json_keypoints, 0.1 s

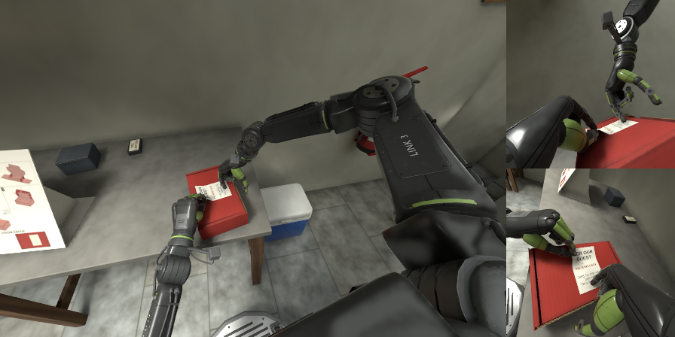R 509 -127 96, -27 -3 -96, 69 69 -22, 48, tips 15 2 124, 14 87 126, 6 43 75, -10 40 66, -21 39 59. L 502 -17 96, 71 -46 -53, -58 4 -82, 0, tips 16 -40 123, 18 -50 123, 7 -45 63, -10 -43 56, -22 -41 51. Base. Camera 97 -32 623, 65 -26 -72, -38 -93 0
{"right": {"points": [542.0, -123.9, 211.5, 485.7, -150.3, 103.4, 532.7, -103.7, 88.8], "thumb": [14.8, 2.5, 124.3], "index": [14.1, 87.2, 125.8], "middle": [6.3, 43.5, 74.6], "ring": [-9.9, 40.1, 66.0], "little": [-20.9, 38.8, 59.2]}, "left": {"points": [416.2, 38.7, 159.5, 496.1, -16.1, 88.0, 507.6, -17.0, 104.3], "thumb": [15.6, -40.1, 123.4], "index": [18.3, -50.4, 123.4], "middle": [6.7, -44.9, 63.1], "ring": [-10.0, -43.3, 55.7], "little": [-21.8, -41.5, 51.1]}, "base": [0.0, 0.0, 0.000]}

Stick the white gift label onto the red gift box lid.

{"right": {"points": [540.5, -104.8, 206.2, 482.7, -132.7, 98.9, 531.1, -84.4, 83.2], "thumb": [14.7, 2.5, 124.3], "index": [14.8, 91.1, 125.7], "middle": [6.3, 43.5, 74.7], "ring": [-9.8, 40.2, 66.1], "little": [-21.5, 38.9, 58.9]}, "left": {"points": [416.1, 39.1, 159.9, 496.0, -15.9, 88.5, 507.5, -16.7, 104.8], "thumb": [19.4, -48.7, 120.7], "index": [19.2, -41.2, 119.1], "middle": [6.7, -44.9, 63.0], "ring": [-10.3, -42.7, 55.8], "little": [-21.1, -40.6, 51.8]}, "base": [0.1, 0.2, 0.000]}
